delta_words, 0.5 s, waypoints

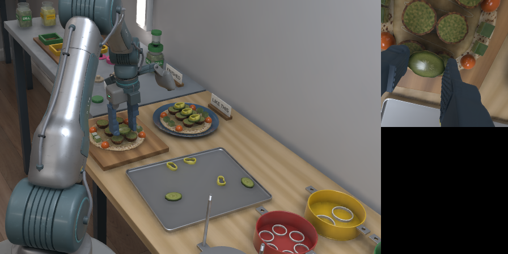R -108 793 1288, 9 99 6, 82 -10 57, 43. Base. Camera 868, 5 52 85, 100 -9 0

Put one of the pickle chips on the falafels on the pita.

R right 1 up 1 near 1 tipaway 0 close 1 B500500500
